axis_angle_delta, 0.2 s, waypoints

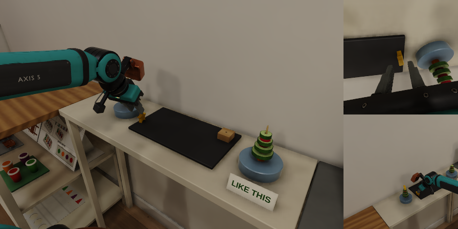R 450 -11 75, 55 1 -84, -2 100 0, 32. Camera -76 -454 429, 76 43 -49, 48 -87 -3

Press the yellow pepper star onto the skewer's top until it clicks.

position: 0.8 0.0 -1.2
